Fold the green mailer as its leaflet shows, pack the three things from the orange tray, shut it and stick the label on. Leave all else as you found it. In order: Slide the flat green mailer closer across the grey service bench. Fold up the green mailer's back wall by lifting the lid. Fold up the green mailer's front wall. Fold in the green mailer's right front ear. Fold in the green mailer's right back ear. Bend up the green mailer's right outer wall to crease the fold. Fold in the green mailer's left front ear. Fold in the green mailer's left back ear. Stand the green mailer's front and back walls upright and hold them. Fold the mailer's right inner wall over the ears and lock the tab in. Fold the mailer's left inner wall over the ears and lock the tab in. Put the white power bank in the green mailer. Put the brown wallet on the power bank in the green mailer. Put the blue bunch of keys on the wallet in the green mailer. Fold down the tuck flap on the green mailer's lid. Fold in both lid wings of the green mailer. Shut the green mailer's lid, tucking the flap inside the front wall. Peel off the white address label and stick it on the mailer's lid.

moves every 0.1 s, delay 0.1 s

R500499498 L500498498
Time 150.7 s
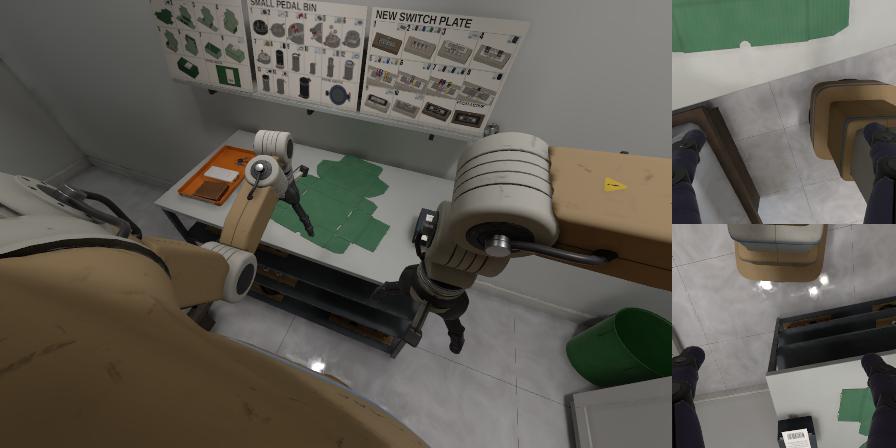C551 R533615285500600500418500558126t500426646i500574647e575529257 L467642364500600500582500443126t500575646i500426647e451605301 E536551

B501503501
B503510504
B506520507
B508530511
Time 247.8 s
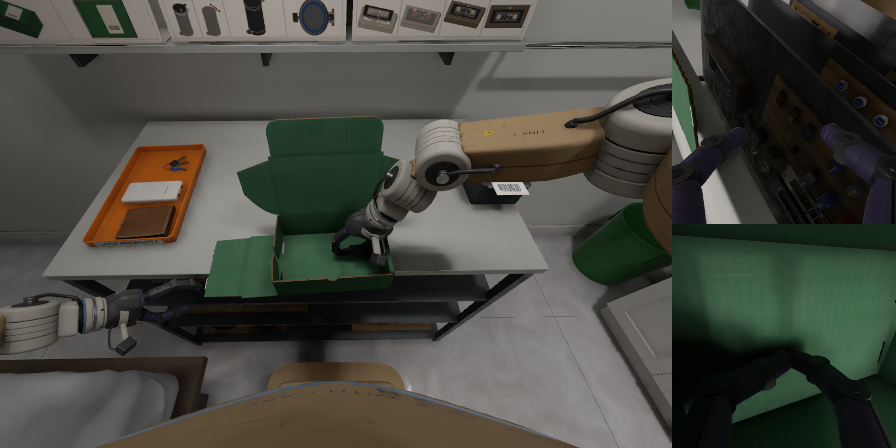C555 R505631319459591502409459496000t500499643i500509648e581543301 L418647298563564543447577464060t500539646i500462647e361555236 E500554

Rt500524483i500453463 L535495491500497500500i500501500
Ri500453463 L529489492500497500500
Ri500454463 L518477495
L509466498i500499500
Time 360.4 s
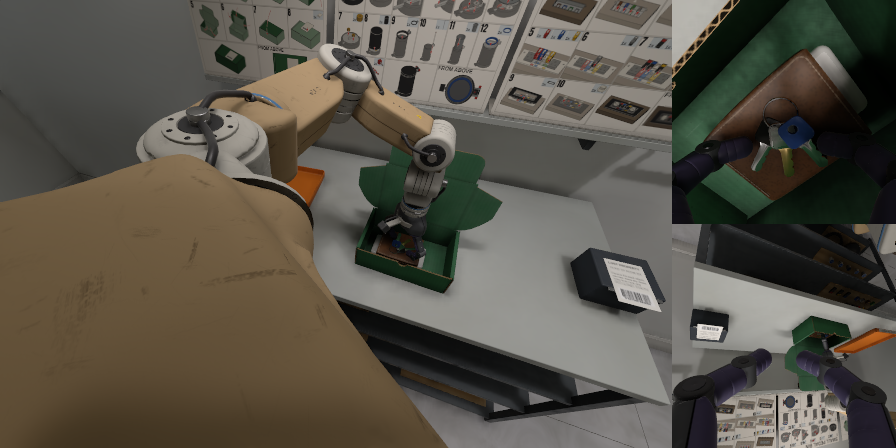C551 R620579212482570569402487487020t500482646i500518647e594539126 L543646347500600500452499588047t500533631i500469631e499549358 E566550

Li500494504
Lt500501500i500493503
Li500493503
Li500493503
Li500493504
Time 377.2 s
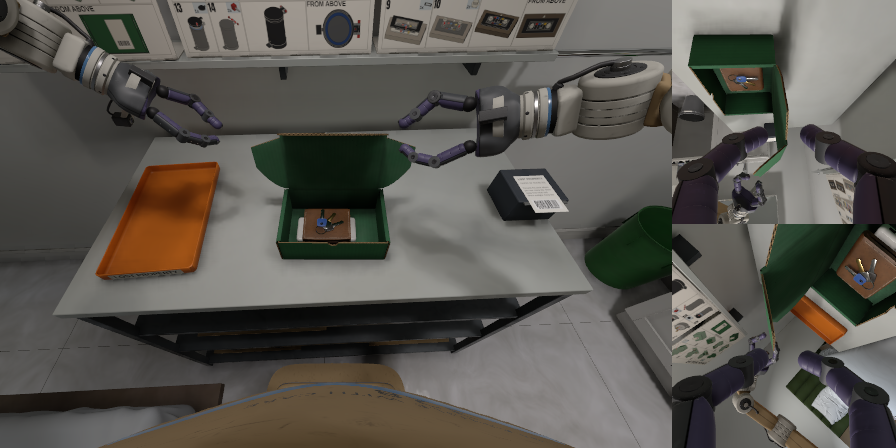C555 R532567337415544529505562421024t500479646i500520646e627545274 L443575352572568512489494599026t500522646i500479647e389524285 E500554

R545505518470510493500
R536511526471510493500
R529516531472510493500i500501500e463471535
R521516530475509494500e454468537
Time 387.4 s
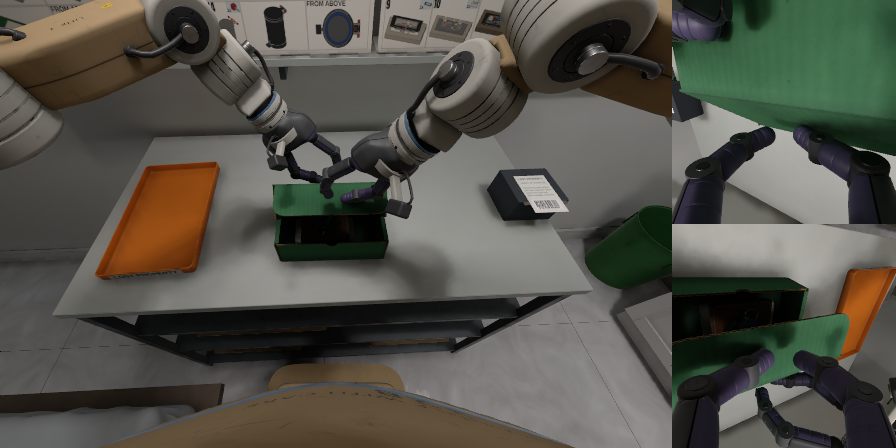C555 R501582318446582519416448486015t500484646i500515647e591530298 L496592339554584503416554501014t500516646i500485646e419533299 E500554

R500498499
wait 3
R499509495501499500500 L498501495500499500500
R497519493503498500500 L496503491501498500500
R497524492504498500500 L495505490501498500500
R498523493505499500500t500500501 L496505492501499500500
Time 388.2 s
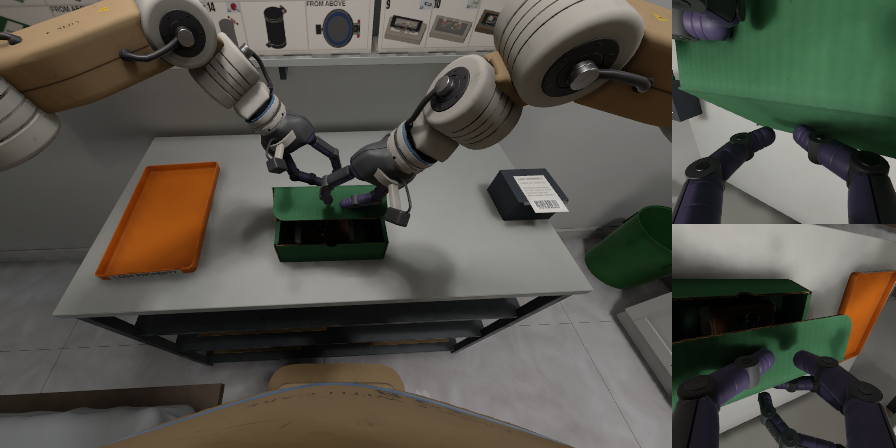C555 R501587317446582520416448484015t500484645i500515647e591533298 L495593338554584504416554500013t500516646i500485646e417534298 E500554

R499523495505500499500 L499506493502499500500
R499522496505500499500 L500507494t500502500
R499520498505500500500t500498501 L500506495501500500500t500501500
R500518500505500500500t500497501 L500506495501500500500
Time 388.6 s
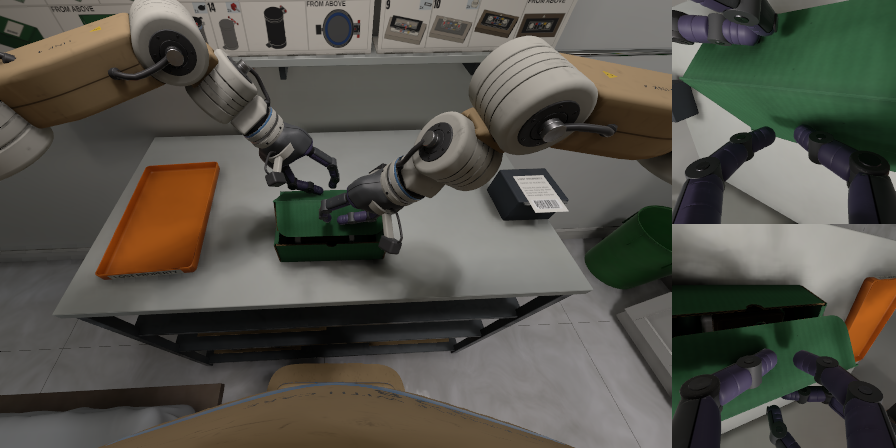C555 R500595316447581525415450481013t500486646i500515647e590540299 L495595336554584507416554500014t500516646i500485646e414537298 E500554

R500514501504500500500 L500505495502500500500
R500512501503500499500t500495502e500507500 L500505495t500499500
R500510500503501499500 L500504495501500500500
R500509499t500495502 L500504493501500500500
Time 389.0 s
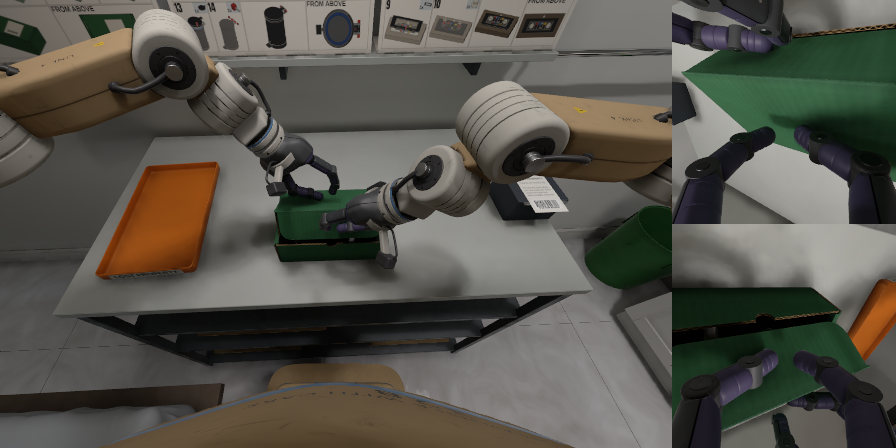C555 R500603316447579530415452477012t500487645i500515647e591544299 L495598334554584509416554501014t500516646i500485646e412539298 E500554

R500508498502500500500t500496501 L500504492502500500500t500501500
R500508498502500500500t500496501 L500505491
R500507497 L500507491502500500500
R501506495501500500500t500496501 L501507491t500503501
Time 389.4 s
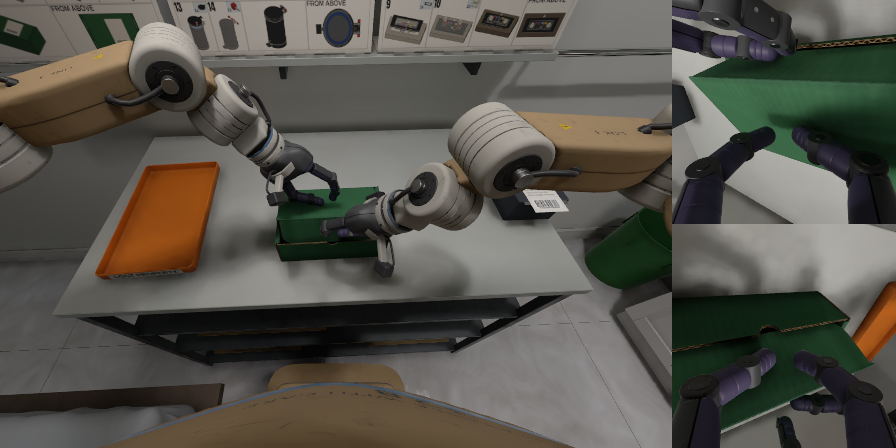C555 R500606316448579532415453476014t500485646i500515647e590547298 L495600332554584510416554502012t500515646i500485646e411541297 E500554

R502502491501500500500 L501506491501500500500
R504497487 L501505492501501500500t500504502
R508494486t500502500 L500505493
R512492489499500500500t500503499 L500506492501500500500t500504502
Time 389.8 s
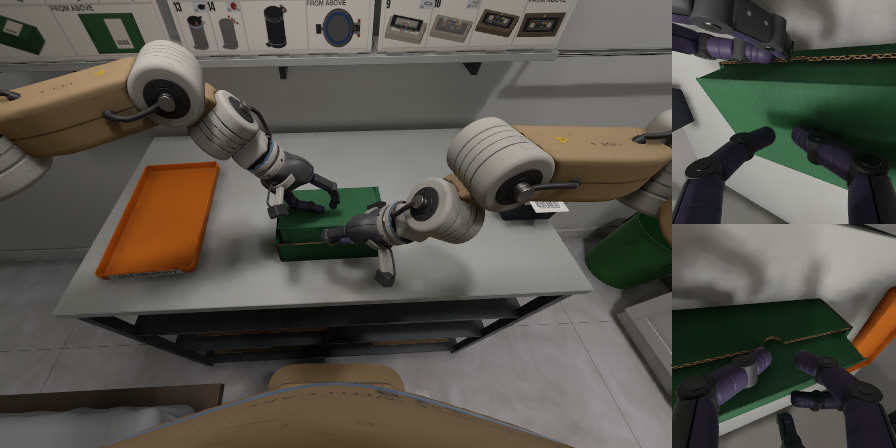C555 R501608312448578533415453476018t500481647i500515647e591548298 L495603329554583512416554503012t500515645i500485646e409543296 E500554

R517491494497500500500 L500508491502500501500
R522491498495499501500 L500509489502500501500
R525491501495499501500 L500510489502500500500
R525492500495500500500 L501509490
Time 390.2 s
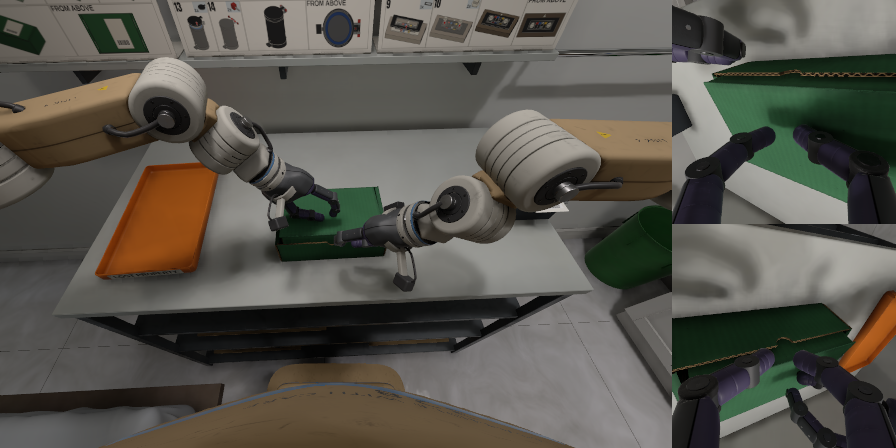C555 R507606310447579531415452477015t500484646i500515647e598546296 L495606327553583514416553505013t500516646i500485646e408546296 E500554

R525492500495500500500 L501508491501500500500e499504499
R525492501495500500500 L500508493
R525491501495499501500 L500507495501500500500t500503500
R524492501495499501500 L499506496501500500500
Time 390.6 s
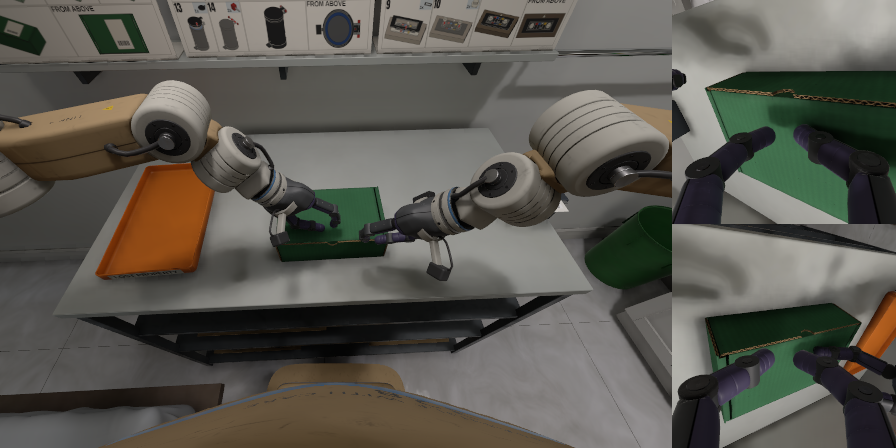C555 R518603310447581525416450480015t500484646i500515647e610544290 L495610323553583516416553506014t500516646i500485646e407548295 E500554

R525492501494500500500 L499505496
R523492501495500500500 L500505497
R514494500497500500500
R505497499 Lt500507503
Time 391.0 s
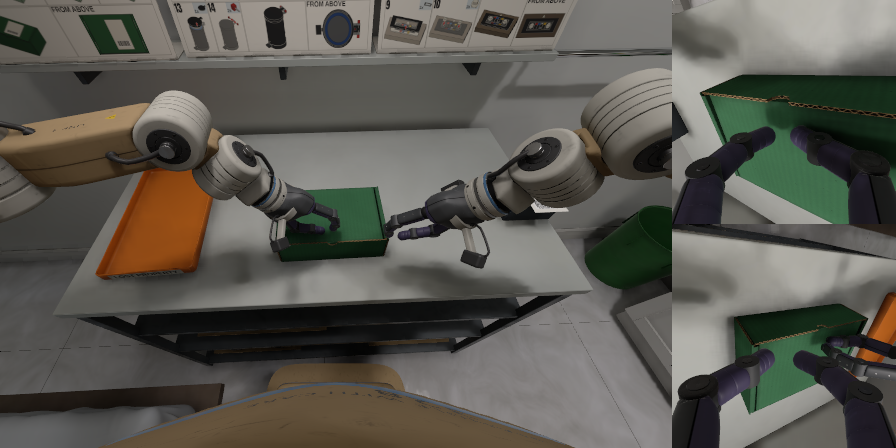C555 R529600311446582518416448484015t500484646i500515647e618542284 L495612322553583517416553506011t500513644i500485646e406549295 E500554

L500503498
Lt500508504
R504499499500500501500 L500501498t500509504
R523499501501504505500e524503475 L498493498t500510505
R544499502501508510500t500499500i500501500e542506451 L495484500t500511504
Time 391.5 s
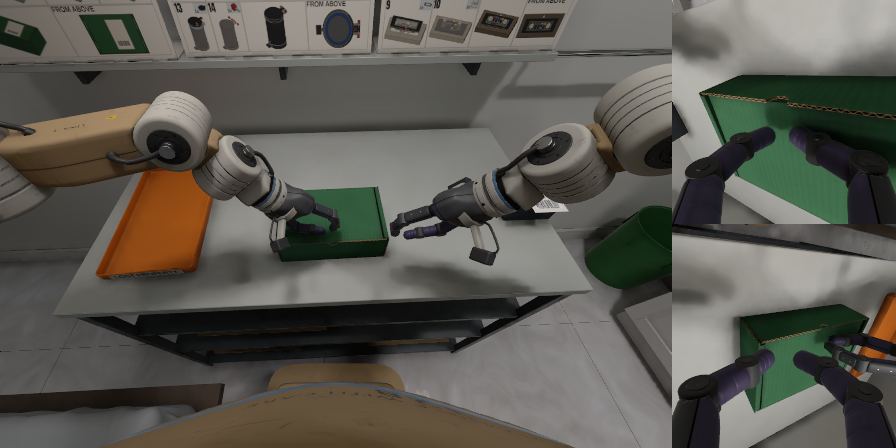C555 R531599311445582517416447485015t500484646i500515647e620542282 L495612322553583517416553506010t500513644i500485646e406549295 E500554

R554499502501509513500e546507435 L490479507503499500500t500509503
R557500502502509514500e538505432 L485478515505499501500t500499499
R554499504502510514500 L479481524507499501500t500494498
R554500504501510514500t500499500i500501500 L474484531508499501500
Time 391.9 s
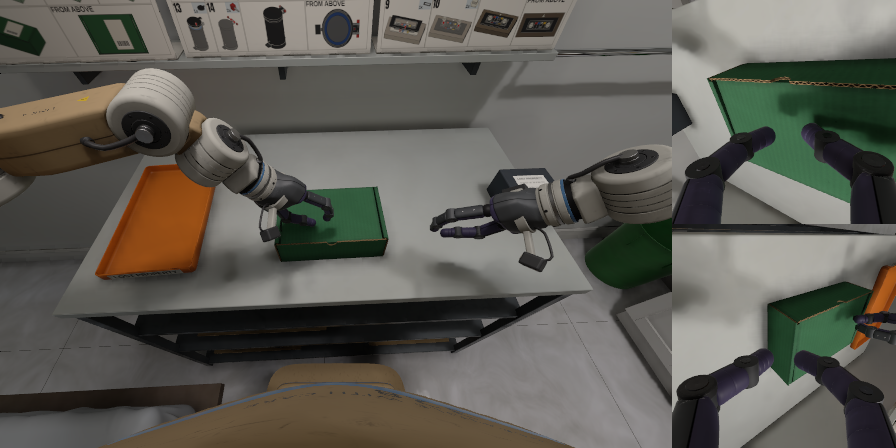C554 R551599313435572526425434494017t500483646i500516647e637544258 L491605325553583520415552507020t500523648i500485646e403545294 E500554

R555500504502510514500 L472484534509498501500t500496499
R555500503502510513500t500499500i500501500 L475485531509498501500
R554501503502510513500i500501500 L484490518
R554503503501510514500t500499500i500501500
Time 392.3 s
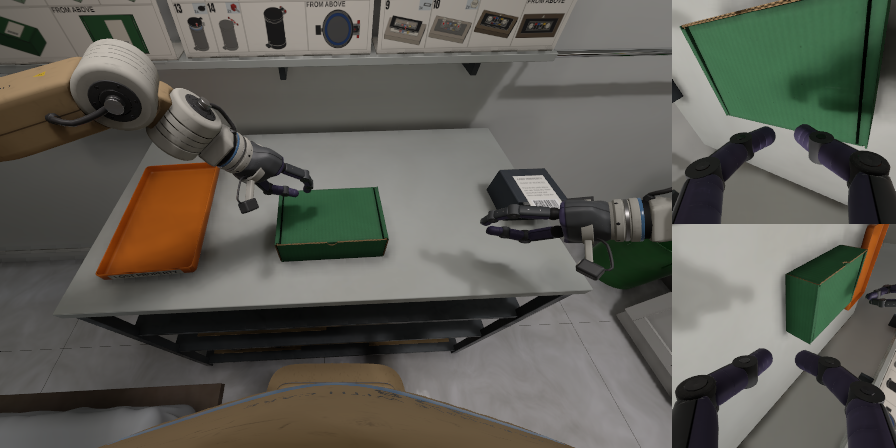C554 R571599315428559536437422501018t500482646i500517647e643541237 L482600338551581529414550511014t500517647i500485646e397542292 E500554

R554506503502510514500i500501500
R552508503502510513500t500499500i500501500
R551510504502510513500i500501500 L499499499
R550512504502510513500t500499500i500501500
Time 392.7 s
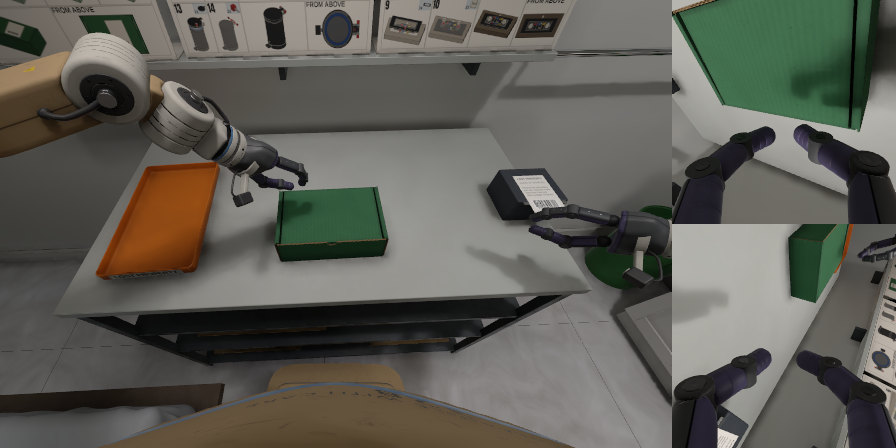C554 R597602318423542549456410508021t500481646i500518647e644540232 L479598341551580532414549512014t500516646i500485646e396541292 E500554

R546513504501509512500
R542512504501508511500
R535510504502506510500t500499500i500501500
R527509502502505509500
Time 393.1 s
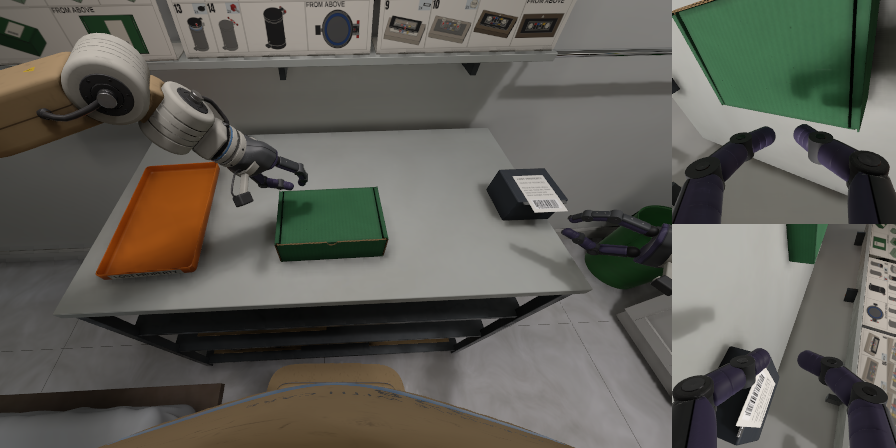C554 R618607320424528559473404511022t500480646i500519647e642548238 L479598341550580532414549512014t500516646i500485646e396541292 E500554

R525511500501506508500
R526510500501507508500 L499499499
R518506499501506507500
R507501500
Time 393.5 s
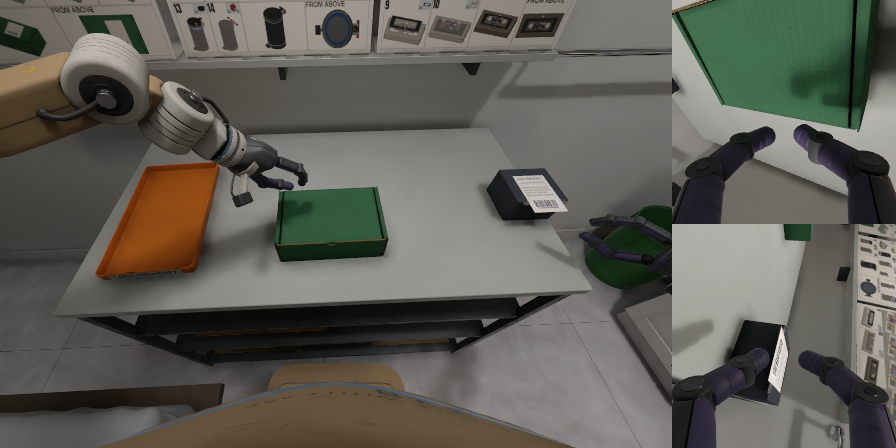C554 R630611321426520564483402511024t500480646i500520647e635570243 L479598341550580532414549512014t500516646i500485646e396541292 E500554

hold
R498498501500501501500
R498498500
hold
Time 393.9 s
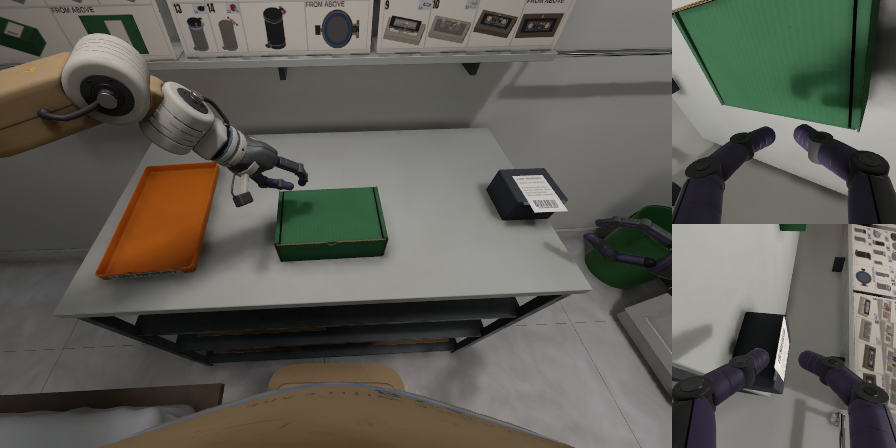C554 R633612321427517566487402511024t500479646i500520647e633573244 L479598341550580532414549512014t500516646i500485646e396541292 E500554

hold
R497497500 L498498499
hold
R498497500
hold
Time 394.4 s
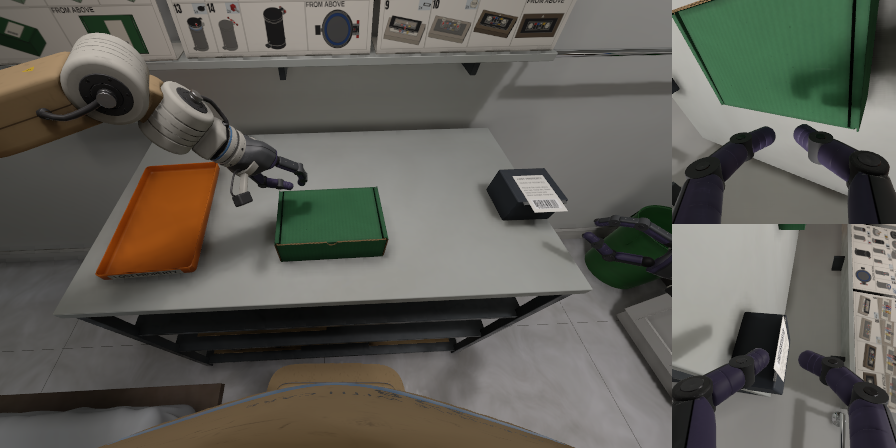C554 R632612321427517566487401512024t500479646i500520647e633573244 L479598341550580532414549512014t500516646i500485646e396541292 E500554

hold
R488502512e495505511
R478507524
R476508529
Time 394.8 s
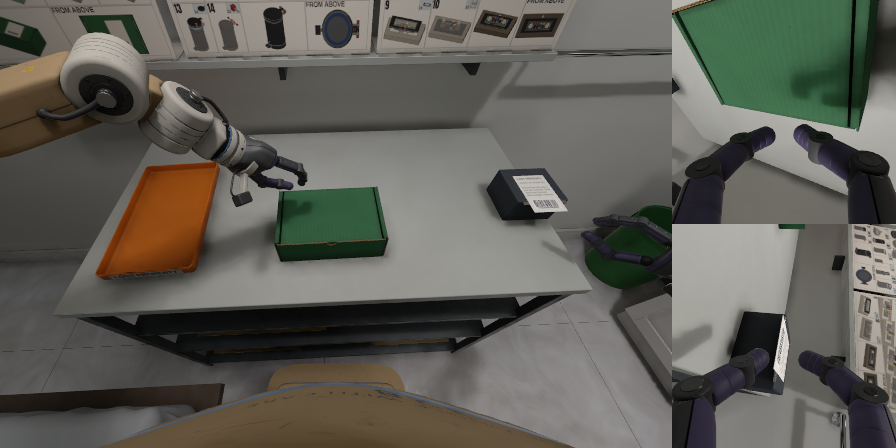C554 R631612324427517566487401512024t500479646i500520647e632574246 L478598341550580532414549512014t500516646i500485646e396541292 E500554

R480506526
R485503522
R490500517t500502499i500498499
R494499511t500505499i500493498 L499499499
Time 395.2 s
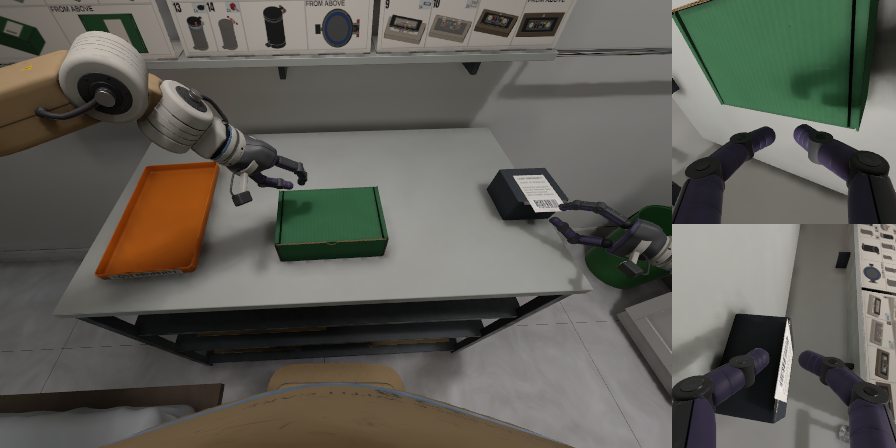C555 R622615335427517566488401511024t500479646i500520647e629576253 L479598341550580532414549512014t500516646i500485646e396541291 E500554

R495499507t500501500i500499500
R497499503t500504499i500494498
Rt500498501i500502501
hold
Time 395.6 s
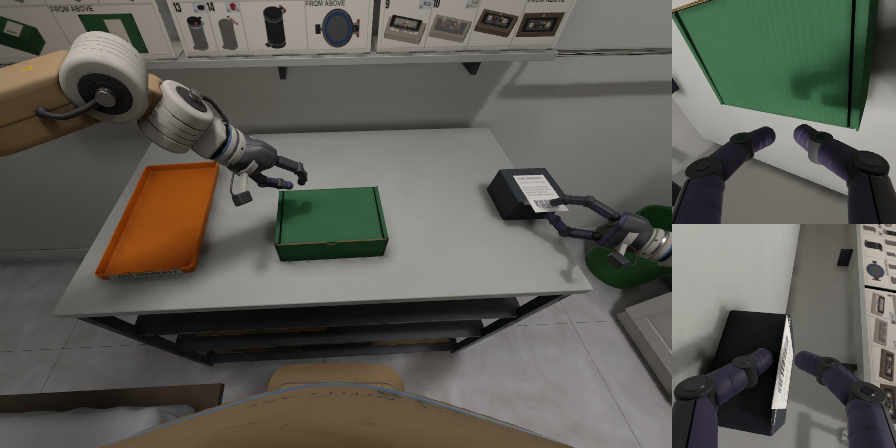C555 R621616339427517566488401512017t500483646i500516646e627576256 L479598341550580532414549512014t500516646i500485646e396541291 E500554

Rt500499501i500502501
Rt500504499i500495499
Rt500505500i500496500
Rt500503499i500496499
Rt500502501i500499501
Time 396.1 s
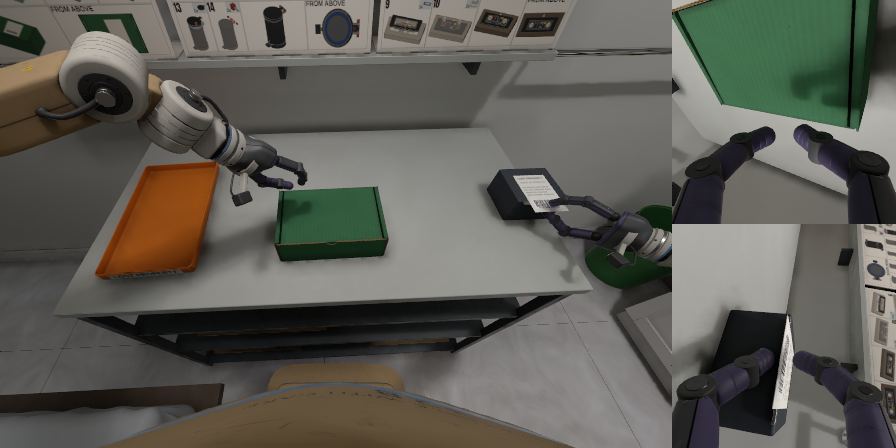C555 R621616339427517566487401512015t500484646i500515646e627576256 L479598341550580532414549512014t500516646i500485646e396541291 E500554

Rt500503499i500495499
Rt500503501i500498501
Rt500503499i500496499
Rt500499500i500501500
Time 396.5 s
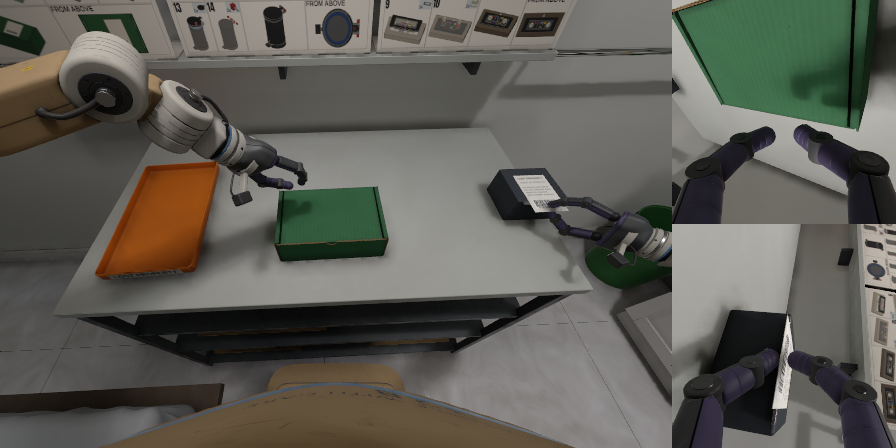C555 R621616339427517566487401512006t500488646i500511646e627576256 L479598341550580532414549512014t500516646i500485646e396541291 E500554

Rt500501500i500500501
Rt500504501i500497501
Rt500504500
Rt500505500i500494500
Rt500503499i500496498
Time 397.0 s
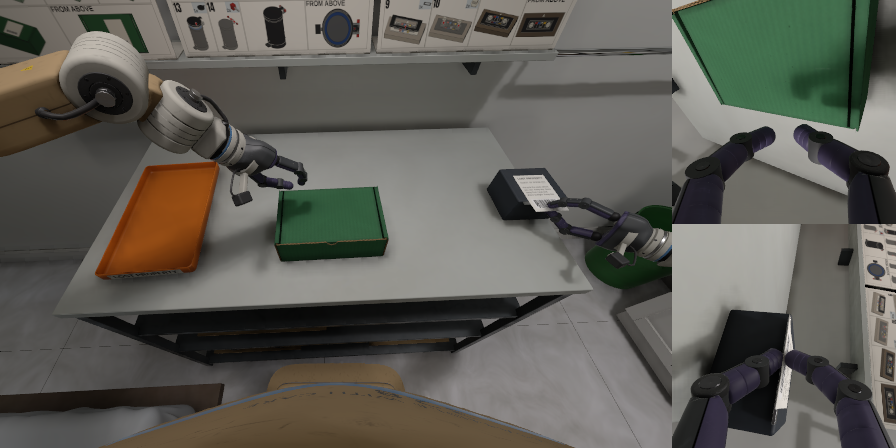C555 R621616339427517566487401512000t500492646i500508647e627576256 L479598341550580532414549512014t500516646i500485646e396541291 E500554

Rt500506497i500490495
Rt500510495i500485492
Rt500510495i500484492
hold
Ri500485493
Rt500510495
hold
R499497497
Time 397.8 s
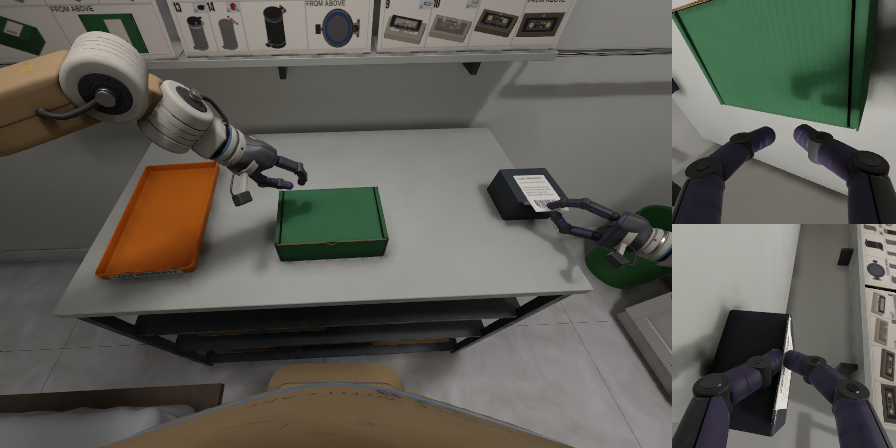C555 R621616339427517566488401512000t500494646i500506646e627576256 L479598341550580532414549512014t500516646i500485646e396541291 E500554

R499496491
R500494484
R500491477
R499487477e513486485
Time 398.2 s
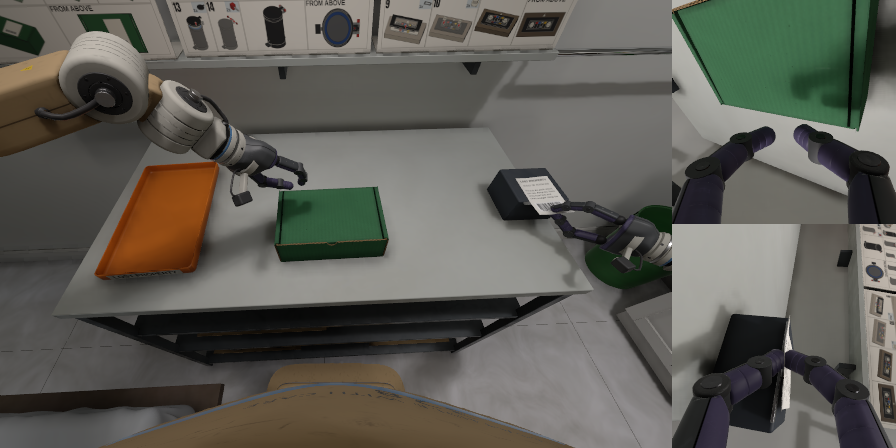C555 R621615335427517566487402512000t500494645i500506646e629575253 L479598341551580532414549512014t500516646i500485646e396541291 E500554

R498481475e516477484
R497475474
R492473476
R484475480
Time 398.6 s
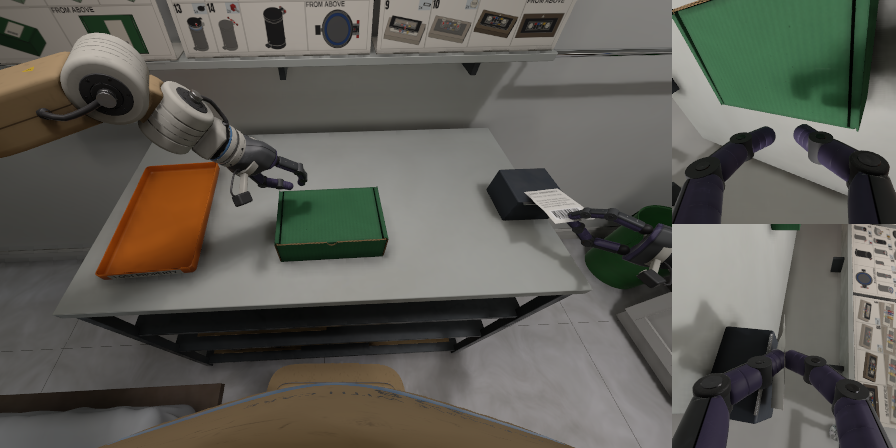C555 R621608325428518567487402512000t500494645i500506646e637564246 L478598341550580532414549512014t500516646i500485646e396541292 E500554

R472482488499500501500
R461488495497499501500
R452491499496499501500
R448493501496499501500
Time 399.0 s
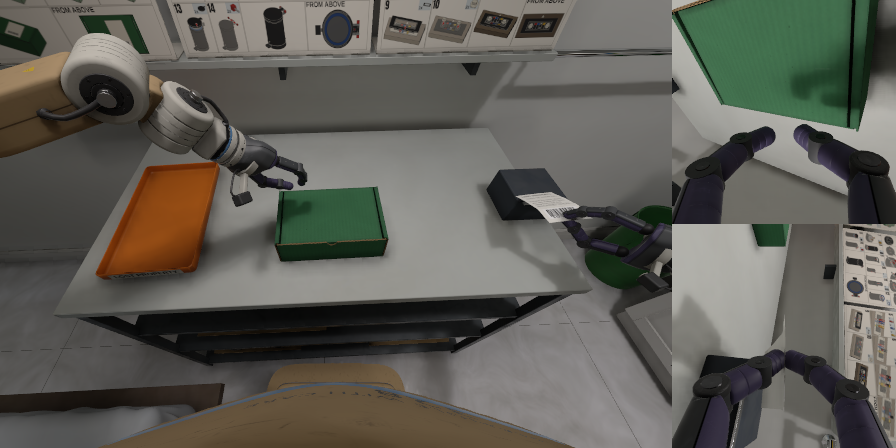C554 R609602322428518567489402514000t500494645i500506646e643547237 L478598341551580532414549512014t500516646i500485646e396541292 E500554

R447495502497499500500
R448495503497498500500
R448495503497499501500
R448494504497499501500
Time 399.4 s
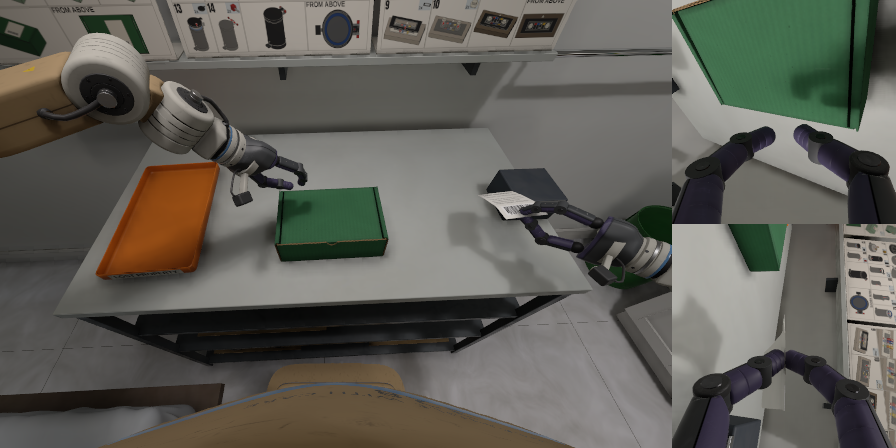C554 R591600323427519566490402518000t500494645i500506646e643545235 L479598341550580532414549512014t500516646i500485646e396541292 E500554

R449494503496500501500
R449494503497500501500
R448495503497500501500
R450495504497499501500
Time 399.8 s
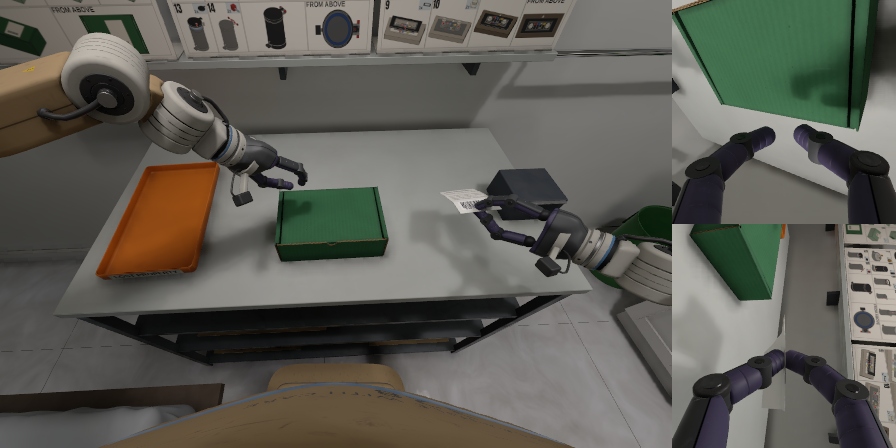C554 R566599324427521565492403523000t500494645i500506646e642547240 L479598341550580532414549512014t500516646i500485646e396541292 E500554

R450495503497500501500e491511531
R448495503497500501500
R449495503496500501500
R450495503496500501500
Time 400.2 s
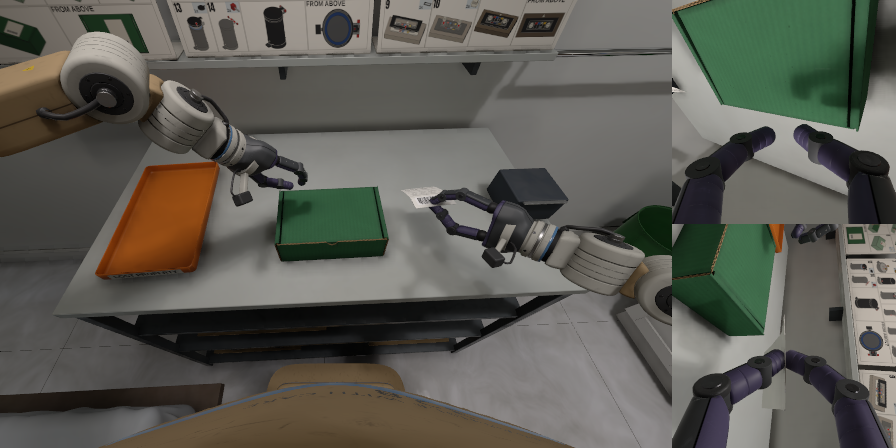C555 R545597326426523563494404528000t500494645i500506646e638552253 L479598341550580532414549512014t500516646i500485646e396541292 E500554

R450495503497500501500
R448495503497500501500
R450495503497500501500e469512539
R450495503497500501500
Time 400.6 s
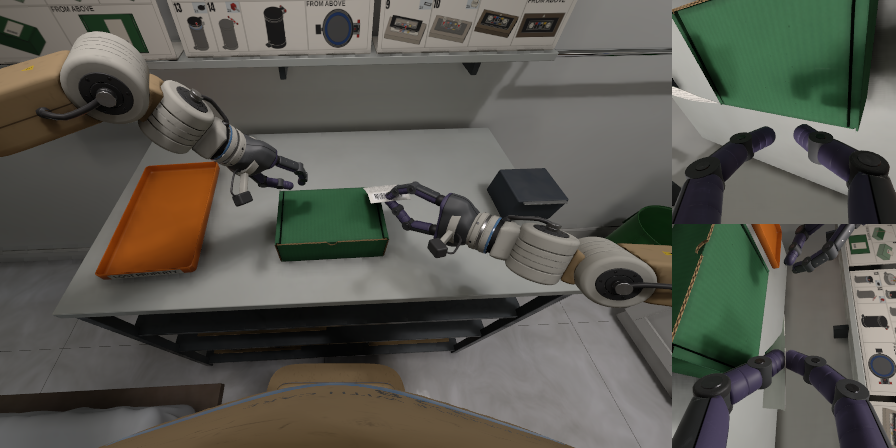C555 R524596328425525562495406532000t500494645i500506646e629559267 L479598341550580532414549512014t500516646i500485646e396541292 E500554

R449495503497500501500
R453495502497500501500
R470496501
hold
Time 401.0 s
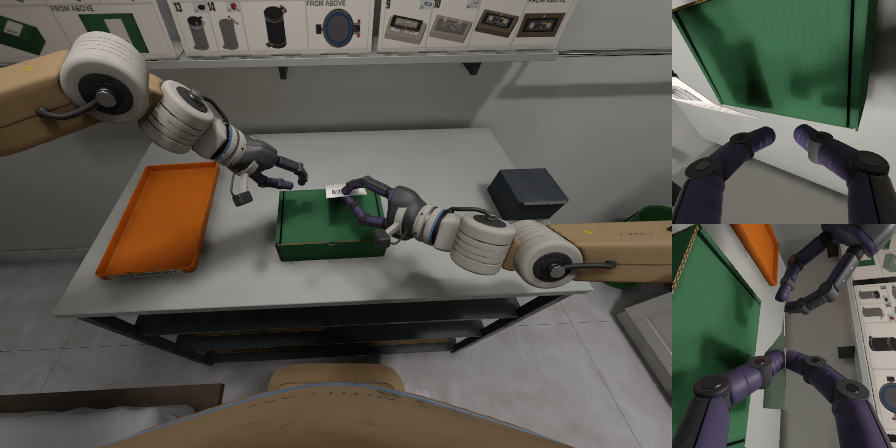C555 R504594329425526561497407536000t500494645i500506646e615564281 L479598341551580532414549512014t500516646i500485646e397541291 E500554

R500499499
hold
hold
hold
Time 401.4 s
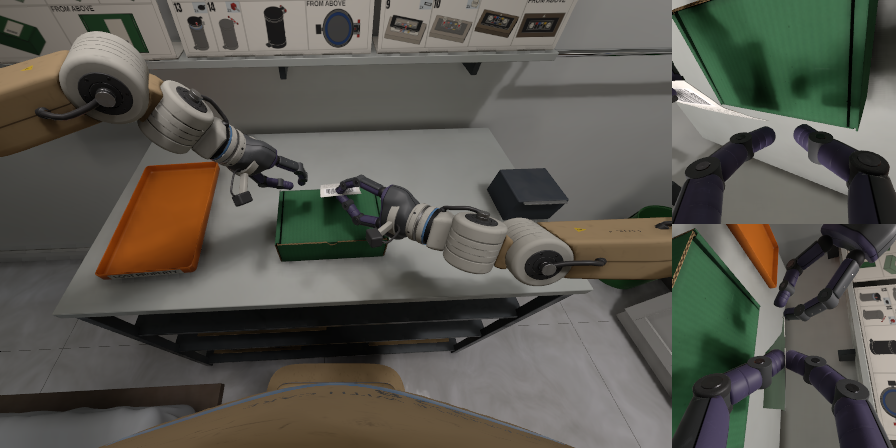C555 R503594329425526561497407537000t500494645i500506646e612565283 L479598341551580532414549512014t500516646i500485646e397541291 E500554

R501499499
R502500498
hold
hold
hold
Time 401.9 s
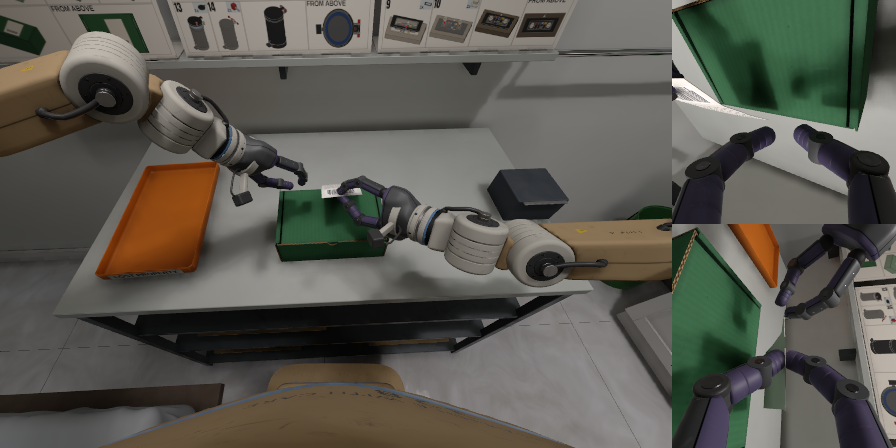C555 R504595329425526561497407537000t500494645i500506646e613565283 L479598341551580532414549512014t500516646i500485646e397541291 E500554

R500511497499500500500 L508502503
R500522496497500499500e496507499 L516506506
R501524495493500499500 L521508508
R501518495489500500500 L520507508
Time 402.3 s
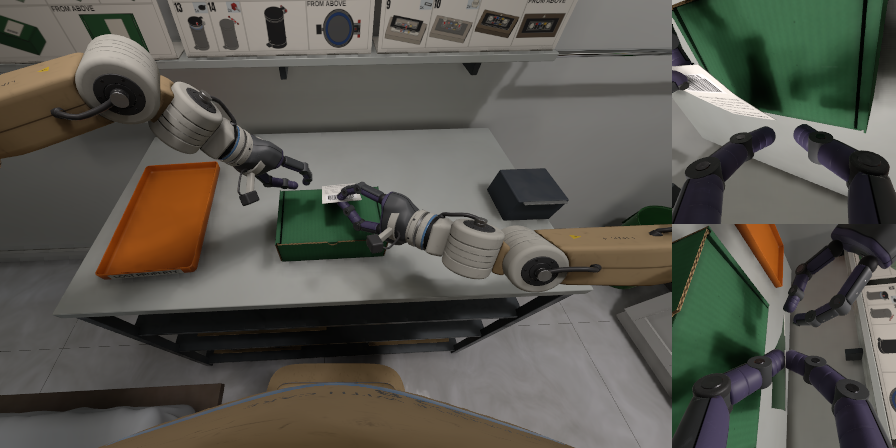C555 R504600328425528560496408538000t500494645i500506646e612567282 L482600343551580532414550512014t500516646i500485646e400542293 E500554

R500516494486500499500 L513504504
R500514494485500499500
R499511495484500499500
R500509496485500499500
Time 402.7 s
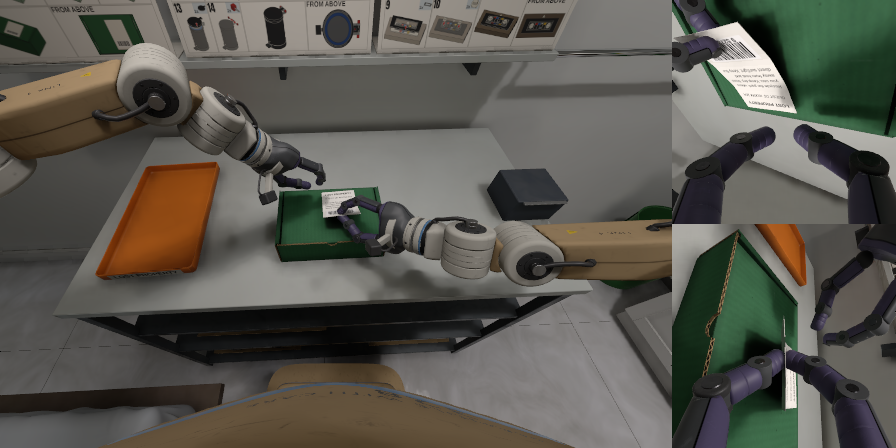C555 R504608326425539554496416554000t500494645i500506646e611565283 L487602345550580532414549512014t500516646i500485646e405543295 E500554

R500505497490499499500
R500501498
hold
hold
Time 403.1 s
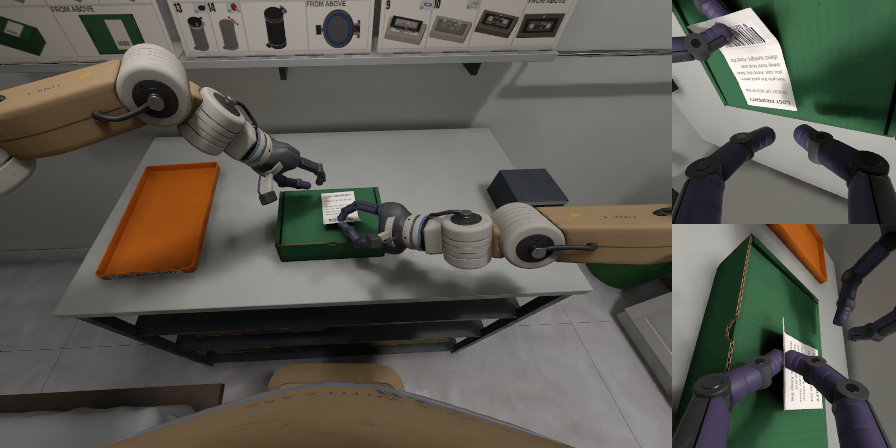C555 R504611325426547547495425566000t500494645i500506646e611562285 L487602345551580532414549512014t500516646i500485646e405543295 E500554

hold
hold
hold
R499498498
hold
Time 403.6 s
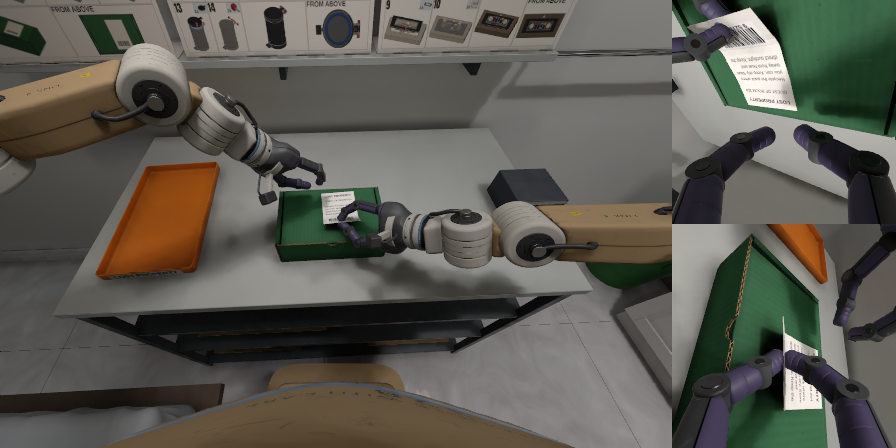C555 R504611325426547547495425566000t500494645i500506646e611561285 L487602345551580532414549512014t500516646i500485646e405543295 E500554

hold
hold
R498499496500503500500 L509503499
R497499493500505500500 L519507499
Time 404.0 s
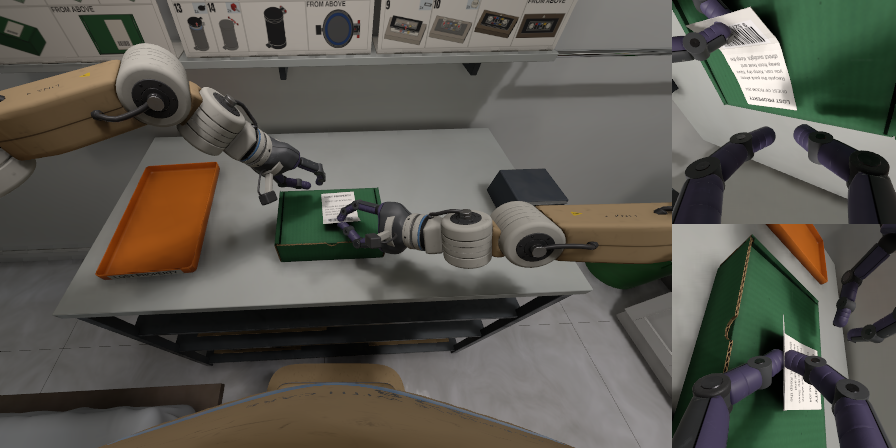C555 R504610325426547547494425566000t500494645i500506646e611561285 L487602345551580532414549512014t500516646i500485646e405543295 E500554

L523509499
L523509499
L523509500501501501500e523503505
L522509500e521501504
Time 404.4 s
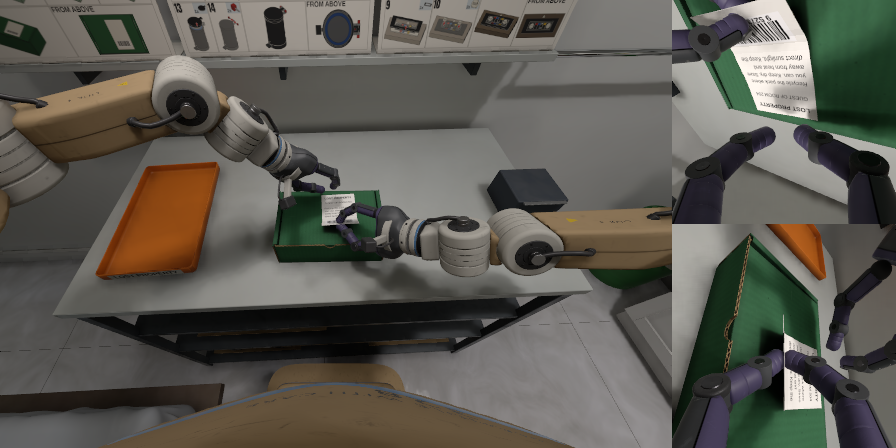C555 R503610324428547550497425566000t500494645i500506646e610563285 L496606345551580532414549512014t500516646i500485646e413545297 E500554

Re498496503 L515509499e515505502
L508510498e507508500
L503509497
L502509496
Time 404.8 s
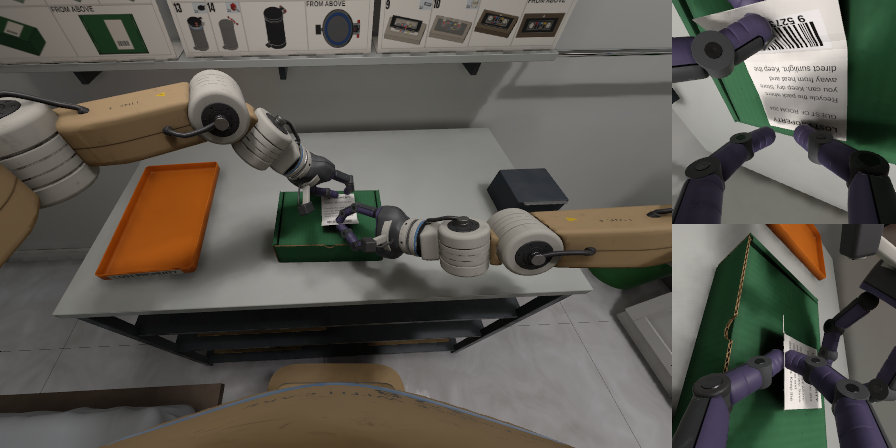C555 R503610324428547550498425566000t500494645i500506646e610562286 L503610345550580532414549513013t500515646i500485646e419547299 E500554

L502508491
L502506487t500506502
L501505485t500509503
Rt500507497i500489495 L500504485t500511504
